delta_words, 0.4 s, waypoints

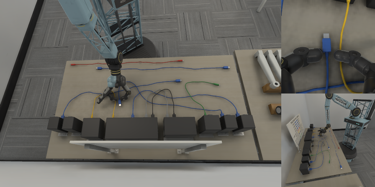R -210 965 354, -1 74 -67, -99 -9 -9, 20, tips 0 -23 157, 30 124 157, 0 21 160, -30 123 158. Base. Camera 976, -7 92 38, 100 7 0

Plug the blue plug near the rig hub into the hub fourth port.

R down 5 tipaway 0 close 3t500502501i500501498m500497500r500502498 B500500500
